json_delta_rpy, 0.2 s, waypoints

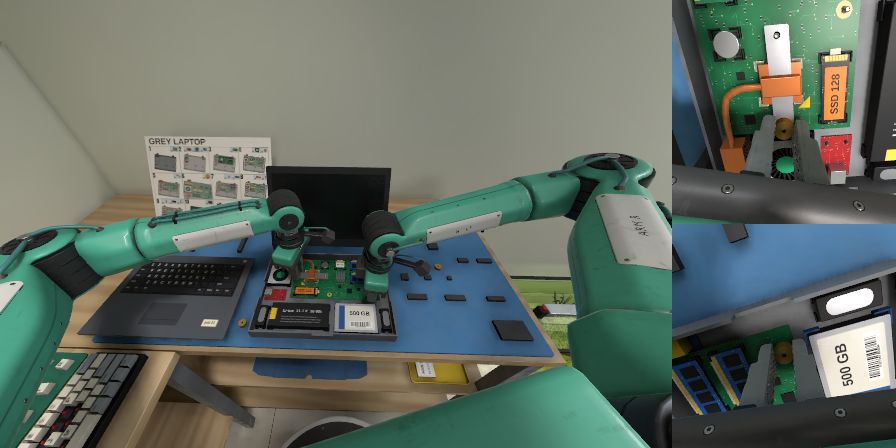R 420 -179 831, 0 -1 -100, -93 38 -1, 17. L 521 -1 840, -1 -1 -100, -87 49 0, 17. Base. Camera 137 -20 1341, 73 -17 -66, -23 -97 0

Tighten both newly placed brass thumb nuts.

{"right": {"position": {"x": -0.1, "y": 0.4, "z": 0.5}, "rotation": {"roll": 0.5, "pitch": -0.4, "yaw": -29.5}, "grip": 0.00}, "left": {"position": {"x": -0.3, "y": -0.3, "z": 0.2}, "rotation": {"roll": 0.1, "pitch": -0.2, "yaw": -29.5}, "grip": 0.00}, "base": {"forward": -0.1, "left": 0.0, "turn_left": 0.0}}
